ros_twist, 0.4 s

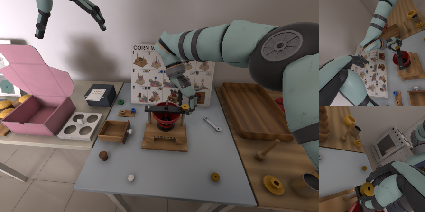R 526 -82 174, 0 0 -100, -85 -52 0, 30, tips 12 17 104, 21 60 106, 4 60 105. L 516 200 410, 0 0 -100, -50 87 0, 81, tips 13 25 95, 18 -104 95, 3 -104 96. Base. Camera 182 3 500, 73 1 -68, 1 -100 0

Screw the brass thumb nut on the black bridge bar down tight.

right_twist: {linear: {x: -0.003, y: -0.002, z: 0.000}, angular: {x: 0.00, y: 0.01, z: 2.03}}
right_gripper: {position: 0.031}
right_thumb: {thumb_x: 0.000, thumb_y: 0.000, thumb_z: 0.000}
right_index: {index_x: 0.000, index_y: 0.000, index_z: 0.000}
right_middle: {middle_x: 0.002, middle_y: 0.002, middle_z: 0.000}
left_twist: {linear: {x: 0.000, y: -0.001, z: 0.000}, angular: {x: 0.00, y: 0.00, z: 0.00}}
left_gripper: {position: 0.081}
left_thumb: {thumb_x: 0.000, thumb_y: 0.000, thumb_z: 0.000}
left_index: {index_x: 0.000, index_y: 0.000, index_z: 0.000}
left_middle: {middle_x: 0.000, middle_y: 0.000, middle_z: 0.000}
cmd_vel: {linear: {x: 0.000, y: 0.000}, angular: {z: 0.000}}
